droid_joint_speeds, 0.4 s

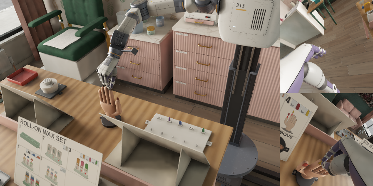R joints 39 76 -43 97 59 -50 33, 577 -482 235, 11 0 -99, 98 -15 10, 0, tips 15 41 123, 17 53 125, 6 45 63, -10 43 56, -22 42 51. L joints 118 63 -93 132 -103 96 -95, 448 252 430, 0 0 -100, -94 -34 0, 96, tips 15 12 123, 21 -106 124, 4 -106 125, -13 -107 122, -28 -104 102. Torso joints 853. Base. Camera 1269 137 913, -65 -43 -62, -50 86 -8

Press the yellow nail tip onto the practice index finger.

[0.03, 0.03, 0.03, 0.05, 0.02, -0.06, 0.01, 1.00, -0.006, -0.034, 0.013, -0.006, 0.036, 0.016, 0.000, 0.000, 0.000, 0.000, 0.000, 0.000, 0.000, 0.000, 0.000, 0.01, 0.03, 0.00, 0.02, 0.00, 0.00, 0.00, 0.00, 0.000, 0.000, 0.000, 0.000, 0.000, 0.000, 0.000, 0.000, 0.000, 0.000, 0.000, 0.000, 0.000, 0.000, 0.000, 0.001, 0.000, 0.000, 0.000]
